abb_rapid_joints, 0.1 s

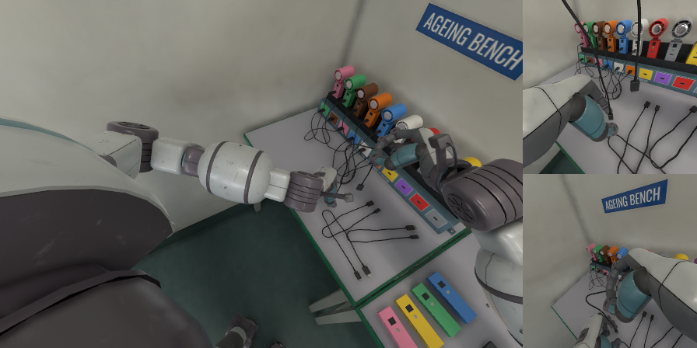R joints 41 41 -42 134 30 -69 90, 562 0 316, 12 70 -71, 99 -16 0, 0, tips 25 46 133, 32 62 135, 9 56 79. L joints 49 45 -77 124 6 -72 111, 537 36 86, 15 -41 -90, -94 -34 0, 11, tips 22 -36 153, 23 -80 155, 8 -54 92. Torso joints 555. Base. Camera 107 39 743, 48 31 -82, 54 -84 0
T_ROB_R: MoveAbsJ [40.8,41.1,-42.2,133.8,29.6,-68.6,90.2], vmax, fine, tool0;
T_ROB_R: g_MoveTo 0.0;
T_ROB_R: Set_thumb [25.3,46.3,133.3];
T_ROB_R: Set_index [31.5,61.6,134.9];
T_ROB_R: Set_middle [8.9,55.9,78.5];
T_ROB_L: MoveAbsJ [48.7,44.8,-76.7,123.9,5.7,-72.4,110.8], vmax, fine, tool0;
T_ROB_L: g_MoveTo 10.8;
T_ROB_L: Set_thumb [21.5,-36.1,153.3];
T_ROB_L: Set_index [23.1,-80.5,155.1];
T_ROB_L: Set_middle [8.2,-54.0,92.3];
Set_torso [554.8];
Set_base [0.0,0.0,0.0];

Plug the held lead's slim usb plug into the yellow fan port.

T_ROB_R: g_MoveTo 0.3;
T_ROB_R: Set_thumb [25.4,55.9,128.8];
T_ROB_R: Set_index [29.8,52.8,128.6];
T_ROB_L: MoveAbsJ [48.7,45.4,-76.3,123.6,6.3,-70.5,110.7], vmax, fine, tool0;
T_ROB_L: g_MoveTo 2.9;
T_ROB_L: Set_thumb [21.5,-41.3,153.3];
T_ROB_L: Set_index [24.2,-74.2,155.1];
T_ROB_L: Set_middle [8.1,-54.1,92.5];
Set_base [-0.1,0.0,0.0];
